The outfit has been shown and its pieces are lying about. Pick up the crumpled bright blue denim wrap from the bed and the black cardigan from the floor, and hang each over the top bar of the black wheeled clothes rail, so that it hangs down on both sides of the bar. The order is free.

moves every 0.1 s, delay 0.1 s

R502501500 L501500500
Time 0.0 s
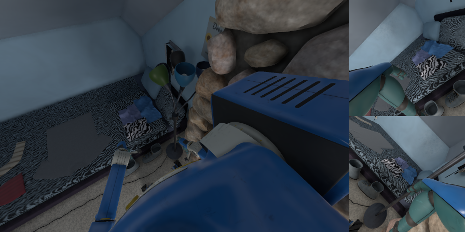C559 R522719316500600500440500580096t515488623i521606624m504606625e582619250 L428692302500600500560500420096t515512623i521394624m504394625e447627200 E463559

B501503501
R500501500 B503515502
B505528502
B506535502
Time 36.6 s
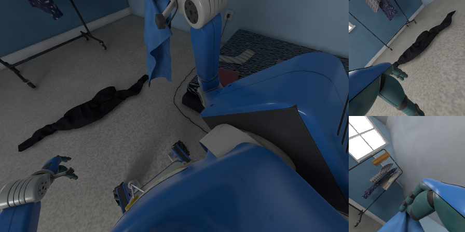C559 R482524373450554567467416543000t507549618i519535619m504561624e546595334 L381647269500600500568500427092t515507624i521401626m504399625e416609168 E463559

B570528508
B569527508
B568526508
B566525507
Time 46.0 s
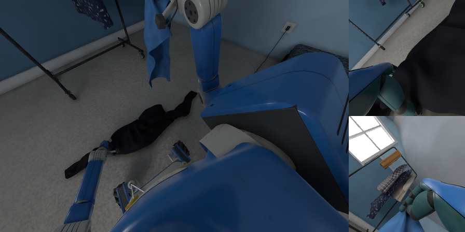C559 R482524373449554567468416543000t507549618i519535619m504561624e542595336 L390705307500600501558501418073t515497624i521417625m504403625e423622214 E463559

Lt500493500i500505500
Lt500494500i500501500
hold
Lt500493500
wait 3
Lt500493501
hold
Lt501490500i500505500m500504500
Lt502475498i500515499m500509501
Lt503461493i499524496m500514500
Lt503459491i499525495m500515499
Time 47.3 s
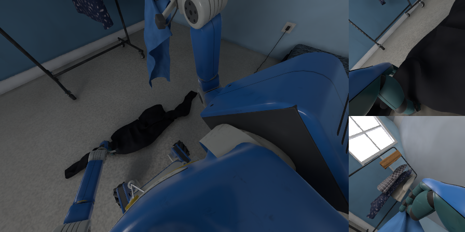C559 R482524373449554567468416543000t507549618i519535619m504561624e542595336 L390705307500600500558500418044t516478623i521430624m504408625e423622214 E463559

L501506497t503468489i500520494m500518498
Lt501482493i500515496m500519498
Lt501484494i500516496m500515499
Lt501483493i499517495m500510499
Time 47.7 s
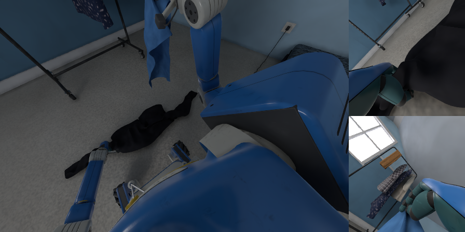C559 R482524373449554567467416543000t507549618i519535619m504561624e542595336 L390706307499600501558502418011t518459620i521440622m504428623e424622214 E463559

Lt501480491i499519493m500507499
L501500497t501478490i499521493m500506499
L501493496m500505500
L500484497t502477489i500523492m500505500
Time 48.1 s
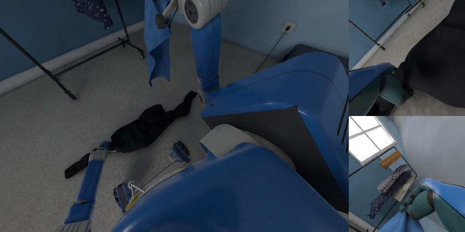C559 R482524373450554567467416543000t507549618i519535619m504561624e542595336 L391705306500600500558501419007t517459621i519441624m504435622e424622213 E463559

L500474499499500499500t503475487i501524490m500505499e491497489
L499467500t502474487i499524490m500505499
L499462500t502473487i496524490m500506499
L499458501501499501500t504473487i500525489
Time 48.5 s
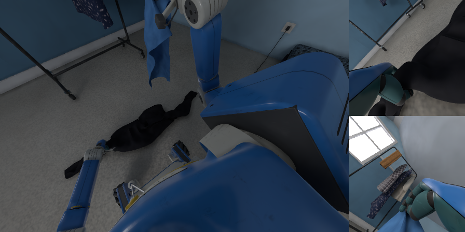C559 R482524373450554567467416543000t507549618i519535619m504561624e542595336 L391696306500600500558499418005t515459621i519442625m504437622e421621209 E463559

L499454502503499502500t504472486i500526488m500505498
L498450501504499503500t503471486i498527488m500506498
L497445501506498505500t503471485
L496442502507498506500
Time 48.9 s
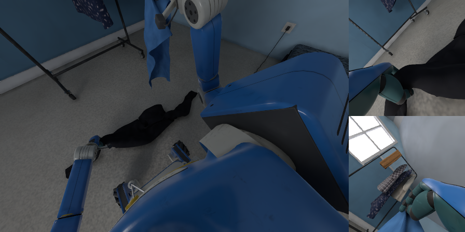C559 R482524373450554567467416543000t507549618i519535619m504561624e543595336 L390674307496600505559507420004t517459622i522442626m504438623e420621202 E463559

L496441501507498506500t503469484i497528486m500507497e494497490
L496440502507498506500e493497493
L496441502508497506500m500507497e494497496
L496440502508497506500
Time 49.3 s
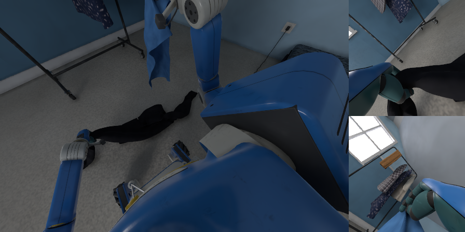C559 R482524373450554567467416543000t507549618i519535619m504561624e542595336 L388651308487598515561520423003t517459622i522442626m504439623e418619199 E463559

L496440502508497507500i497529486
L496440502508498507500m500508497
L496440502508498507500
L496440502508498506500
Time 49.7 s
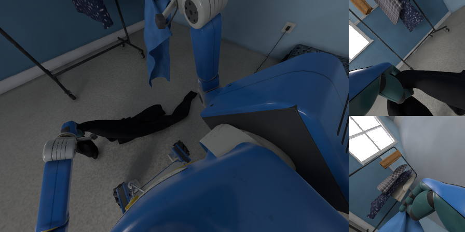C559 R482524373450554567467416543000t507549618i519535619m504561624e543595336 L386628309478594525561533428003t516458622i521442627m504439624e415618200 E463559

L496440501508497506500t504469484e488494511
L495441500508498507500
L493440499509499507500
L492441498509500507500i497530485
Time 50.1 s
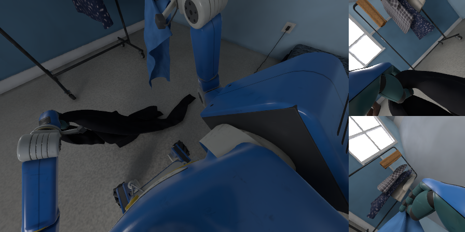C559 R482524373450554567467416543000t507549618i519535619m504561624e543595336 L384608310470589533559545433003t516458623i521441627m504439624e412616204 E463559

L491441496509501508500
L490442495510502508500
L488441494510502508500m501509496e480485503
L488441494510502508500
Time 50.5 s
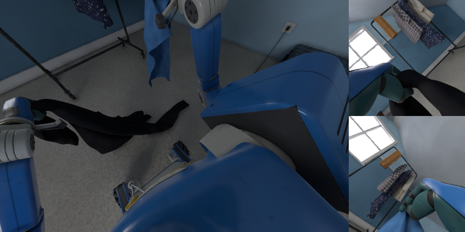C559 R482524373450554567467416543000t507549618i519535619m504561624e543595336 L379582309462580546552560440003t517457623i523442627m504439624e404611207 E463559

L488442493510502509500
L488442493511503509500
L488442493511503508500
L488441493510502508500
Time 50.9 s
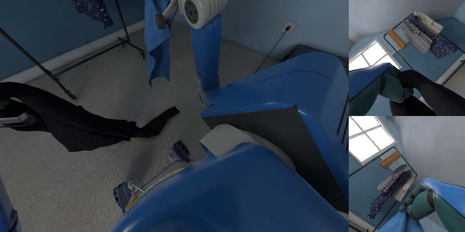C559 R482524373450554567467416543000t507549618i519535619m504561624e543595336 L375562307455569556544572446002t517457622i523442627m505438624e399606209 E463559

L489442492510502508500
L490443489510502508500
L492443486509501507500e481478503
L494443483508501506500
